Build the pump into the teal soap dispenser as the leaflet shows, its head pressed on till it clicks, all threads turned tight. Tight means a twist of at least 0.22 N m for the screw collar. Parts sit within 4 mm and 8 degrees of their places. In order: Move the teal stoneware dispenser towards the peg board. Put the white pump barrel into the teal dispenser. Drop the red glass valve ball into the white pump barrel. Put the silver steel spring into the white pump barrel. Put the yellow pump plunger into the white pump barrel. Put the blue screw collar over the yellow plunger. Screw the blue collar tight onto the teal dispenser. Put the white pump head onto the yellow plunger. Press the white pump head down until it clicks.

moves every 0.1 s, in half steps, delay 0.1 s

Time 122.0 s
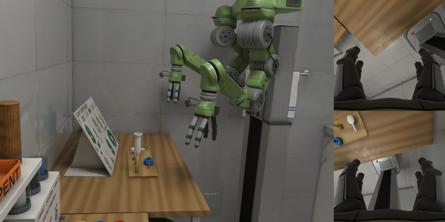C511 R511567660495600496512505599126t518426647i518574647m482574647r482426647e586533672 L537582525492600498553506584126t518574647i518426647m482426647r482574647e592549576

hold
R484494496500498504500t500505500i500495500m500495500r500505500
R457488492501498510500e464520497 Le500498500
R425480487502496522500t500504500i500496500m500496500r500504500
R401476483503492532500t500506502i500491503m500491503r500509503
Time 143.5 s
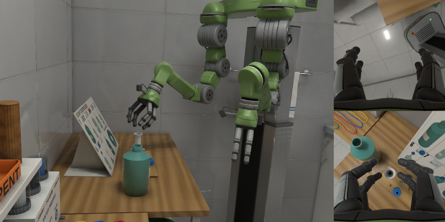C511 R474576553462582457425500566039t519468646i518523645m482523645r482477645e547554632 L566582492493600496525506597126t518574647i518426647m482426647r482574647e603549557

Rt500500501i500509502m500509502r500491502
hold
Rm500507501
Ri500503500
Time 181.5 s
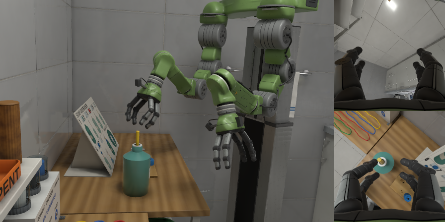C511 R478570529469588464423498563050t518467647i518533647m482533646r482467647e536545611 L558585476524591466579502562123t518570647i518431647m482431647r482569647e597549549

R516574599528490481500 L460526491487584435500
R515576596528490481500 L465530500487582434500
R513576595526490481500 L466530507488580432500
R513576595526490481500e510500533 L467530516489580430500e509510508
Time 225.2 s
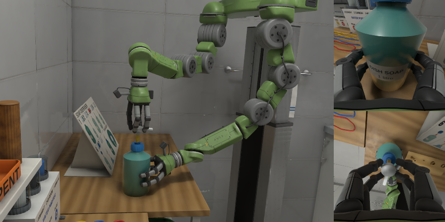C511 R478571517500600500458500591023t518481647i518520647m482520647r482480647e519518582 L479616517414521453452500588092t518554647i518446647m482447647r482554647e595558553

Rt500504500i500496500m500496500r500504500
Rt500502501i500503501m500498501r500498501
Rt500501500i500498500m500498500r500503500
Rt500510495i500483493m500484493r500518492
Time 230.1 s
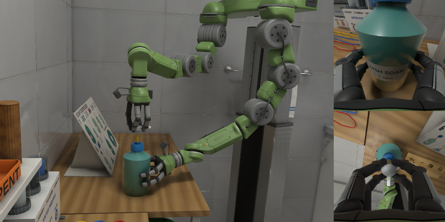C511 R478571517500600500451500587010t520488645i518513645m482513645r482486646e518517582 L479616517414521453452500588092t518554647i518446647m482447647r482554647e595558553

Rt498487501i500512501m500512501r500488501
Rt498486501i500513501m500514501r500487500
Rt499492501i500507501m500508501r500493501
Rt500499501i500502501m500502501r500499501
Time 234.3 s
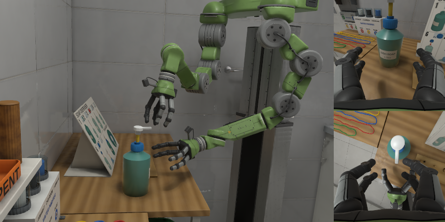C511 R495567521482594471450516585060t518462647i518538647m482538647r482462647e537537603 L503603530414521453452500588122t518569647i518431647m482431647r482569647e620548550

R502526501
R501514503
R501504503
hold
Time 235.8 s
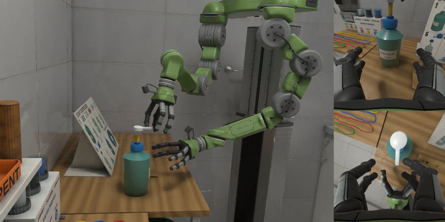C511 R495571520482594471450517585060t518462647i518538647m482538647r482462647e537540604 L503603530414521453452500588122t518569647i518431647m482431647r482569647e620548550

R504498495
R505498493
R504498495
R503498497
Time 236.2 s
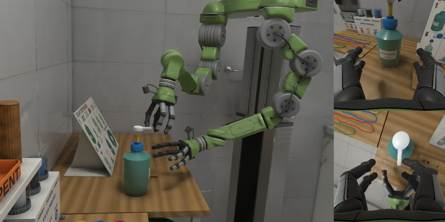C511 R495571519482594471450517585060t518462647i518538647m482538647r482462647e537539603 L503603530414521453452500588122t518569647i518431647m482431647r482569647e620548550

R503498497
hold
R503498499
hold
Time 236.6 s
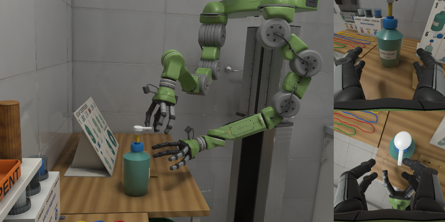C511 R495571518482594471450517585060t518462647i518538647m482538647r482462647e537539602 L503603530414521453452500588122t518569647i518431647m482431647r482569647e620548550

hold
hold
hold
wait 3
R499498506
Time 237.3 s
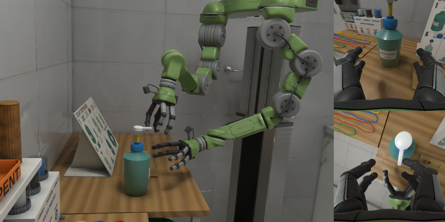C511 R496571518482594471450517585060t518462647i518538647m482538647r482462647e537539602 L503603530414521453452500588122t518569647i518431647m482431647r482569647e620548550

R497496512
R497482516
R501466518
R504448521
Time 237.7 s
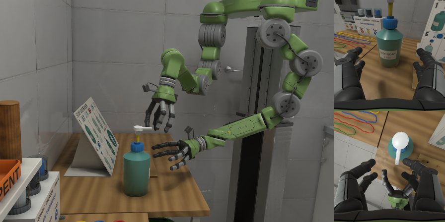C511 R495569520482594471450517585060t518462647i518538647m482538647r482462647e537539603 L503603530414521453452500588122t518569647i518431647m482431647r482569647e620548550

R506438527
R507430529
R507432529
R507442525
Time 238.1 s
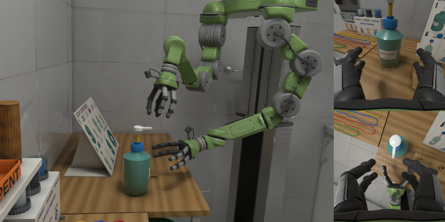C511 R496556525482594470450517585060t518462647i518538647m482538647r482462647e537535604 L503603530414521453452500588122t518569647i518431647m482431647r482569647e620548550

R507456520
R504476511
R502490505
hold
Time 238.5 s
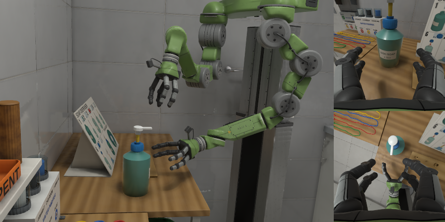C511 R497549528482594471450517585060t518462647i518538647m482538647r482462647e537531605 L503603530414521453452500588122t518569647i518431647m482431647r482569647e620548550

hold
hold
hold
hold
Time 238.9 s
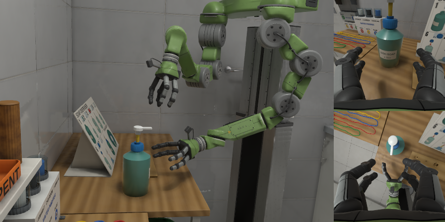C511 R497549528482594471450517585060t518462647i518538647m482538647r482462647e537531605 L503603530414521453452500588122t518569647i518431647m482431647r482569647e620548550

hold
hold
hold
hold
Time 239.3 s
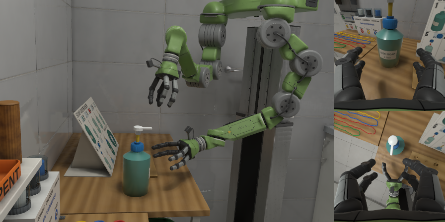C511 R497549528482594471450517585060t518462647i518538647m482538647r482462647e537531605 L503603530414521453452500588122t518569647i518431647m482431647r482569647e620548550

done
